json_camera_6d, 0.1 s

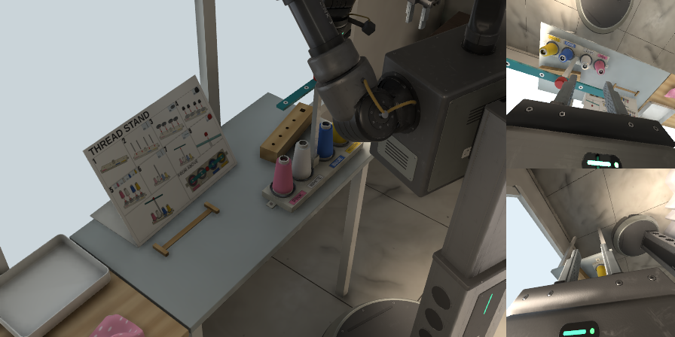R 491 -444 1931, 0 73 68, 65 51 -56, 38. L 187 -246 1577, 0 73 68, -55 57 -61, 50. Camera 1309, 0 -74 -68
{"right": {"position": [0.491, -0.444, 1.931], "rotation": [0.757, -0.444, 0.480, 0.654, 0.514, -0.556], "gripper": 0.038}, "left": {"position": [0.187, -0.246, 1.577], "rotation": [0.837, 0.374, -0.399, -0.547, 0.570, -0.613], "gripper": 0.050}}

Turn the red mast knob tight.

{"right": {"position": [0.491, -0.445, 1.932], "rotation": [0.758, -0.443, 0.479, 0.652, 0.514, -0.557], "gripper": 0.038}, "left": {"position": [0.188, -0.243, 1.568], "rotation": [0.837, 0.371, -0.402, -0.547, 0.567, -0.616], "gripper": 0.050}}
